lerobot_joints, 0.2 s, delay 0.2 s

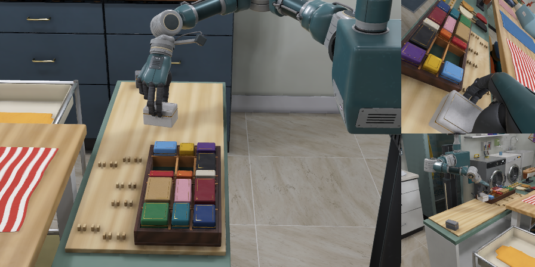R joints 102 58 -108 95 124 -54 -52, 539 -172 921, 1 1 -100, 25 97 1, 52, tips 15 10 125, 24 78 126, 7 78 125, -10 40 59, -21 40 53. Torso joints 632. Base. Camera 411 1326 1647, 1 -88 -47, -100 -2 1
{"j1.pos": 101.6, "j2.pos": 57.8, "j3.pos": -108.4, "j4.pos": 94.8, "j5.pos": 123.8, "j6.pos": -54.1, "j7.pos": -51.5, "grip.pos": 54, "thumb_x.pos": 14.9, "thumb_y.pos": 10.5, "thumb_z.pos": 124.5, "index_x.pos": 23.6, "index_y.pos": 77.5, "index_z.pos": 125.7, "middle_x.pos": 6.7, "middle_y.pos": 77.8, "middle_z.pos": 125.3, "ring_x.pos": -9.6, "ring_y.pos": 39.8, "ring_z.pos": 58.6, "little_x.pos": -21.3, "little_y.pos": 40.1, "little_z.pos": 53.2, "t1.pos": 631.5, "forward.pos": 0.0, "left.pos": 0.0, "turn_left.pos": 0.0}

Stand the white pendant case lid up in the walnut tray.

{"j1.pos": 116.2, "j2.pos": 52.8, "j3.pos": -121.7, "j4.pos": 109.1, "j5.pos": 101.4, "j6.pos": -38.6, "j7.pos": 0.0, "grip.pos": 39, "thumb_x.pos": 15.9, "thumb_y.pos": 25.9, "thumb_z.pos": 123.3, "index_x.pos": 22.7, "index_y.pos": 68.6, "index_z.pos": 124.6, "middle_x.pos": 6.5, "middle_y.pos": 71.0, "middle_z.pos": 124.0, "ring_x.pos": -10.6, "ring_y.pos": 41.5, "ring_z.pos": 56.5, "little_x.pos": -21.3, "little_y.pos": 41.0, "little_z.pos": 51.7, "t1.pos": 630.6, "forward.pos": 0.0, "left.pos": 0.1, "turn_left.pos": 0.0}
